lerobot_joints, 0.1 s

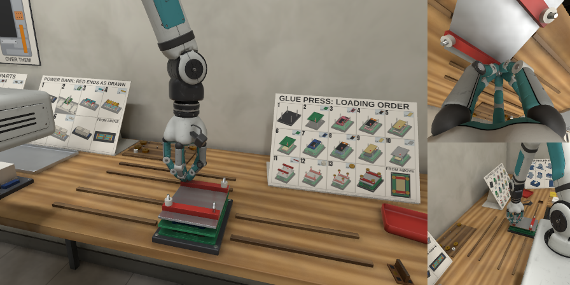R joints 48 29 127 0 24 -120, 328 -301 90, 0 0 -100, 32 95 0, 10, tips 0 -12 146, 13 -4 146, 8 11 146, -8 11 147, -12 -4 146. Torso joints 737. Base. Camera -199 -474 361, 93 19 -32, 21 -98 4
{"j1.pos": 48.4, "j2.pos": 28.6, "j3.pos": 127.5, "j4.pos": 0.1, "j5.pos": 24.1, "j6.pos": -119.9, "grip.pos": 6, "thumb_x.pos": 0.0, "thumb_y.pos": -12.2, "thumb_z.pos": 146.4, "index_x.pos": 12.7, "index_y.pos": -4.3, "index_z.pos": 145.8, "middle_x.pos": 7.9, "middle_y.pos": 10.6, "middle_z.pos": 146.4, "ring_x.pos": -7.6, "ring_y.pos": 10.9, "ring_z.pos": 146.5, "little_x.pos": -12.4, "little_y.pos": -4.3, "little_z.pos": 146.0, "t1.pos": 736.9, "forward.pos": 0.0, "left.pos": 0.0, "turn_left.pos": 0.0}

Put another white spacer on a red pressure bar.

{"j1.pos": 48.4, "j2.pos": 29.2, "j3.pos": 127.4, "j4.pos": 0.1, "j5.pos": 23.4, "j6.pos": -119.9, "grip.pos": 2, "thumb_x.pos": 0.0, "thumb_y.pos": -11.3, "thumb_z.pos": 146.0, "index_x.pos": 11.3, "index_y.pos": -3.8, "index_z.pos": 144.9, "middle_x.pos": 6.4, "middle_y.pos": 9.1, "middle_z.pos": 145.4, "ring_x.pos": -6.1, "ring_y.pos": 9.9, "ring_z.pos": 145.5, "little_x.pos": -11.4, "little_y.pos": -3.8, "little_z.pos": 145.5, "t1.pos": 736.9, "forward.pos": -0.1, "left.pos": 0.1, "turn_left.pos": 0.0}
